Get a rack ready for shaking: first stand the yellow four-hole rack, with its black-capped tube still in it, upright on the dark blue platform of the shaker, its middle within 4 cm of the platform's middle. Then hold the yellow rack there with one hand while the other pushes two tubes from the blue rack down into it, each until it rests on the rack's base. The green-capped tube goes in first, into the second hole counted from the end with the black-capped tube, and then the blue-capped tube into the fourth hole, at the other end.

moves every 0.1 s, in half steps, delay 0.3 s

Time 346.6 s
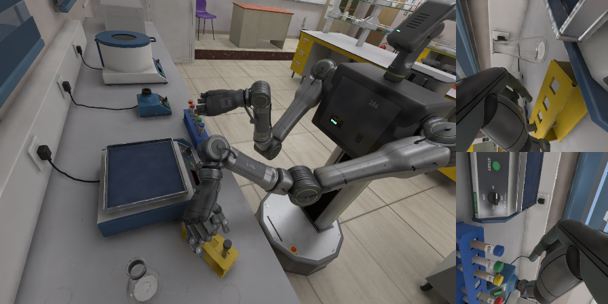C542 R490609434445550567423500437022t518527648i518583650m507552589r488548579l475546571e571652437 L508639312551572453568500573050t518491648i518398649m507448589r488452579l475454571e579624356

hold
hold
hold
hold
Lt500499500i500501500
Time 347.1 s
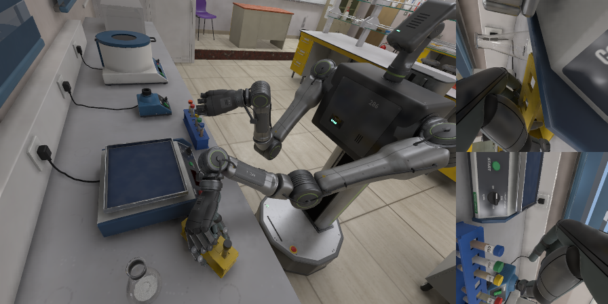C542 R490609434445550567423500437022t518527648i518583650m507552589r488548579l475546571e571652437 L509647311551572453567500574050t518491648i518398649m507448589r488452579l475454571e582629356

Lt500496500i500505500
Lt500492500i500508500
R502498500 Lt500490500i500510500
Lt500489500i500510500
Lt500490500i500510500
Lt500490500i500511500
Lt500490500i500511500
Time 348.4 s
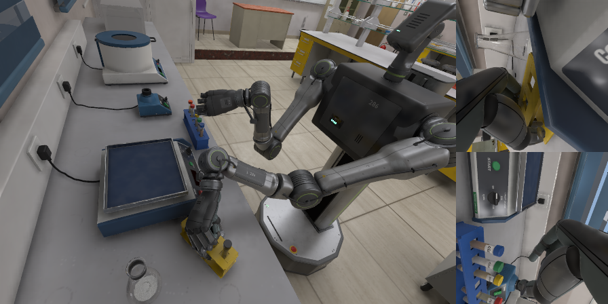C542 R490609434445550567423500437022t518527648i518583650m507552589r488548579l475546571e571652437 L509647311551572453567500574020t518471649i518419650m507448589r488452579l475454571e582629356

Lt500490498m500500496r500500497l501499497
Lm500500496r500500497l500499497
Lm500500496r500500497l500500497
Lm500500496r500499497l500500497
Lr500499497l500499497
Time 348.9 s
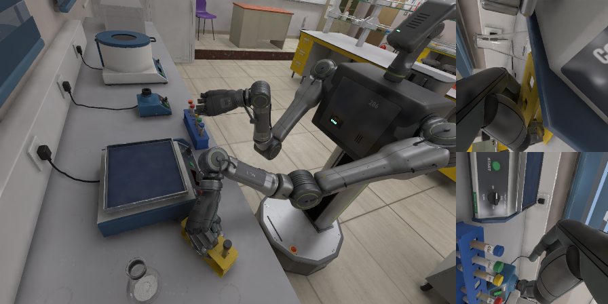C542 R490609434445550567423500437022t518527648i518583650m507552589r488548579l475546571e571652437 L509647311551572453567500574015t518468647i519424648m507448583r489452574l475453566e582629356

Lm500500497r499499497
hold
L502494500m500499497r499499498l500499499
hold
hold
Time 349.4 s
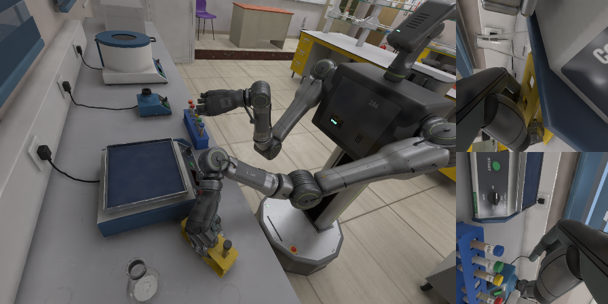C542 R490609434445550567423500437022t518527648i518583650m507552589r488548579l475546571e571652437 L509647311551572453567500574015t518468647i519424648m508447577r488452568l474451562e582629356

Lt501490498r500498499
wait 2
L504480501
L504464501500502500500
L504438499500506500500
L504422499500510500500
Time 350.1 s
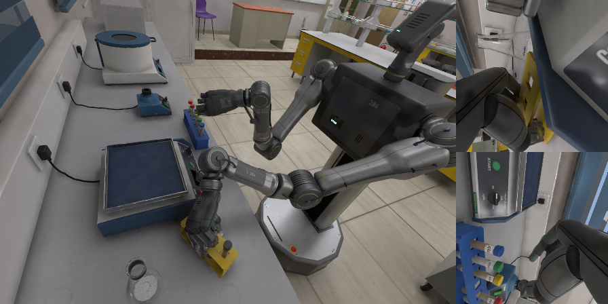C542 R490609434445550567423500437022t518527648i518583650m507552589r488548579l475546571e571652437 L509646311551572453567500574015t519468647i519424648m508446575r488449567l474450561e582629356

L507402497500516500500
L507390497500522500500
L504380499500528500500
L497382504500534500500
L488400514500538500500
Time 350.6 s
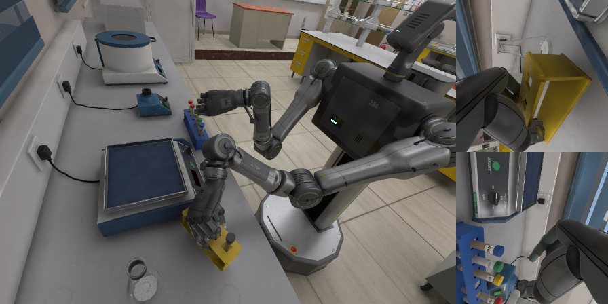C542 R490609434445550567423500437022t518527648i518583650m507552589r488548579l475546571e571652437 L509632310548572450572500569015t519468647i519424648m508446575r488449567l474450561e581626355

L478426525500542500500
L464454535498544500500
L456476543498546500500
L451492549500546500500
L449498548502546500500
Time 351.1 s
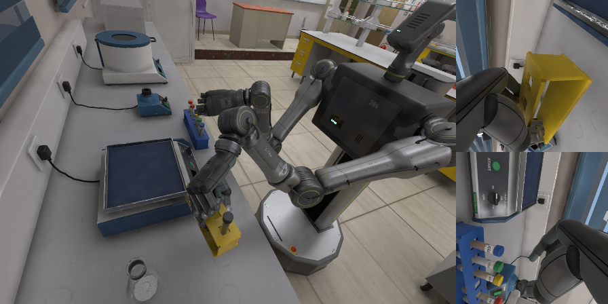C542 R490609434445550567423500437022t518527648i518583650m507552589r488548579l475546571e571652437 L506611312532572439588500547015t519468647i519424648m508446575r488449567l474450561e578621353

L449500548502546502500
L450498546502546502500
L450500546500546502500
L450498546500546502500
L450500546502546500500
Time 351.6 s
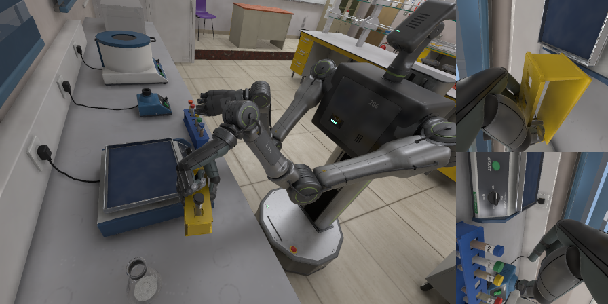C542 R490609434445550567423500437022t518527648i518583650m507552589r488548579l475546571e571652437 L494609322510572431599500514015t519468647i519424648m508446575r488449567l474450561e578622356

L450500546502548500500
L450500544502548500500
L448500544502548502500
L448498542502546502500
L448498542502546502500
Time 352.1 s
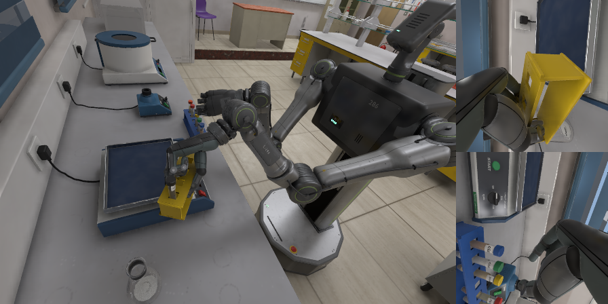C542 R490609434445550567423500437022t518527648i518583650m507552589r488548579l475546571e571652437 L481609332486572432598499479015t519468647i519424648m508446575r488449567l474450561e578621356

L448498542502546500500
L448498544502548500500
L448498542502548500500
L448498542502548502500
L449498540502546502500
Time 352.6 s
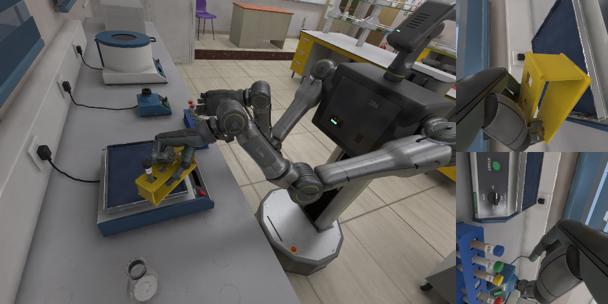C542 R490609434445550567423500437022t518527648i518583650m507552589r488548579l475546571e571652437 L468610342463572441585499447015t519468647i519424648m508446575r488449567l474450561e576618353

L448498542502546500500
L449498540502546500500
L449500538502546500500
L456510533504540501500
L465520527502532500500
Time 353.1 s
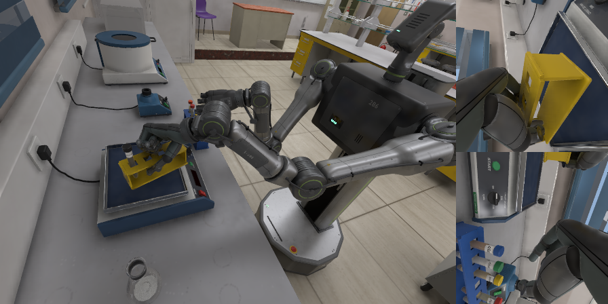C542 R490609434445550567423500437022t518527648i518583650m507552589r488548579l475546571e571652437 L455610352445572457561499421015t519468647i519424648m508446575r488449567l474450561e573608350

L481532515502520500500
L495536507
L502528500502504500500
L506514501
hold
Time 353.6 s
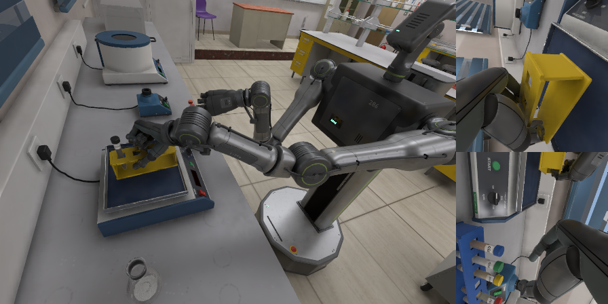C542 R490609434445550567423500437022t518527648i518583650m507552589r488548579l475546571e571652437 L446614359437572472540499409015t519468647i519424648m508446575r488449567l474450561e569593350

L506498501
hold
hold
L508506503499500504500
L510516504497500508500
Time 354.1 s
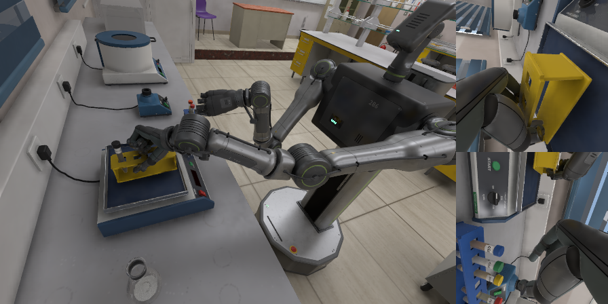C542 R490609434445550567423500437022t518527648i518583650m507552589r488548579l475546571e571652437 L446617359436572473539500408015t519468647i519424648m508446575r488449567l474450561e569594349

L512522504497500508500
L508516501
L506510501
L504508503
L506508503
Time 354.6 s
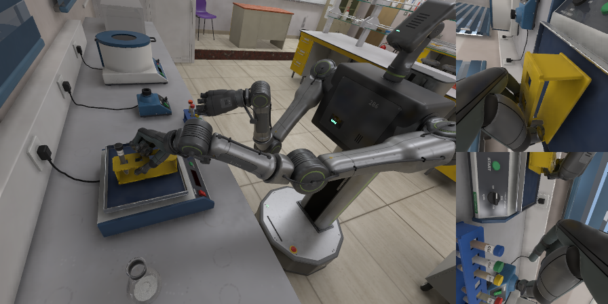C542 R490609434445550567423500437022t518527648i518583650m507552589r488548579l475546571e571652437 L446620359434569472539500408015t519468647i519424648m508446575r488449567l474450561e570600350

L506508501
L506506501
hold
hold
L504500501t500495499i501505499
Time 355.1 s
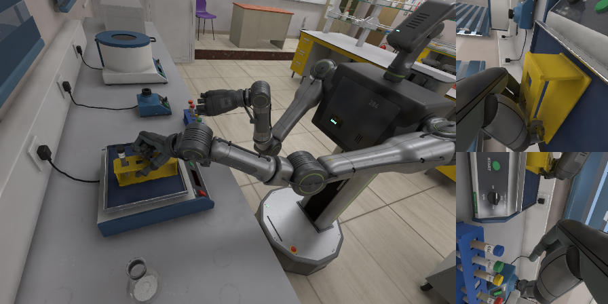C542 R490609434445550567423500437022t518527648i518583650m507552589r488548579l475546571e571652437 L446623359433569472539500408015t519468647i519424648m508446575r488449567l474450561e571602350

L504498501t501500500i500500501
L504496501t500501500i500499500
hold
Li500500499
Lt500500499i500499500
Lt500504500i500495500m500500501r500500501
L508498501t499511501i499487501m500500503r500503503l501502504
L525498510t499514501i499484500m500502510r500502507l500502504
L547498520t499510501m500501509r500501505l500502507
L568498532t500504500i500496500m499500513r500500503
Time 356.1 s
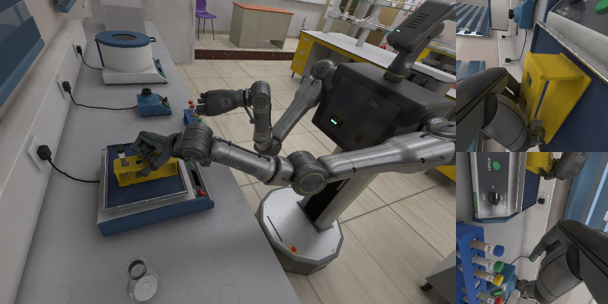C542 R490609434445550567423500437022t518527648i518583650m507552589r488548579l475546571e571652437 L446623360434569472539500408021t519472647i519420648m508447575r488449567l474450561e571602350

R502500500 L582498534m500500507r500500502l501501505
R497512506 L589498537m500500502r500500502l501500502
R492530513 L591500537500500502500m500500499r500500502l501500502
R487546518 L574502532496500510500r500500502
R487554518500502500500 L553502523491500519500r500500502
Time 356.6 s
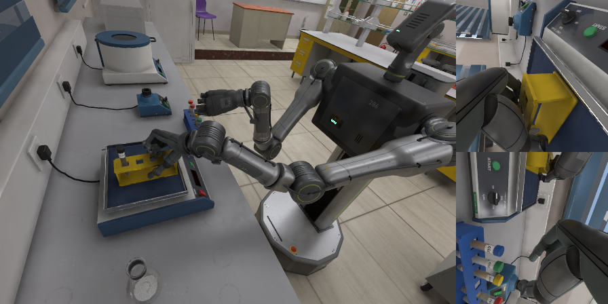C542 R490609434445550567423500437022t518527648i518583650m507552589r488548579l475546571e571652437 L456622364433569472539501408040t518484648i518405649m507448590r488452574l474454569e576616351

R489552514 L530504513488500524500r500500502
R494548509 L515506505487500528500r500500502
R497542504 L506504501487500530500
R502534500 L502504500485500532500
R502524500 L502502500485500532500
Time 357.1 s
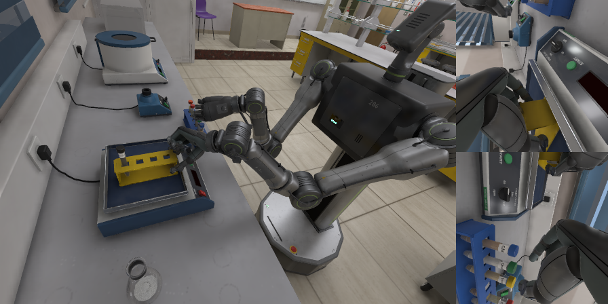C542 R487619438446550567422500437022t518527648i518583650m507552589r488548579l475546571e574657442 L470622370427561470539501408040t518484648i518405649m507448589r488452577l475454571e585634359

L502502500485500532500
L502502500487500530500
L500504500490500525500
L500502500493500517500
hold
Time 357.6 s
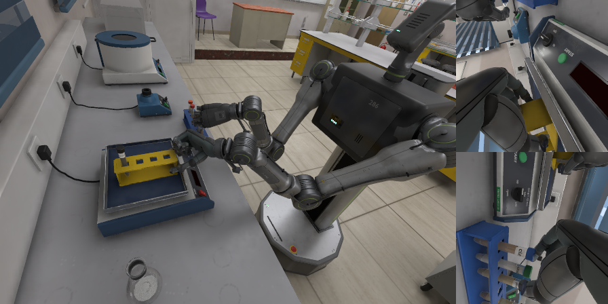C542 R486626438446550567422500437022t518527648i518583650m507552589r488548579l475546571e579661444 L470622370415540464539500408040t518484648i518405649m507448589r488452578l475454571e592644365

hold
hold
hold
hold
hold
